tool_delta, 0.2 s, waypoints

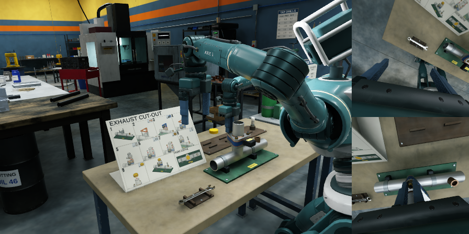R 238 401 1121, 1 100 0, 73 -1 68, 14. L 55 219 751, 0 100 0, 60 0 80, 110. Base. Camera 554, -1 28 96, 100 4 0

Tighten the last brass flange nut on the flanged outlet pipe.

R499502500500500553496 L500500500 B500500500
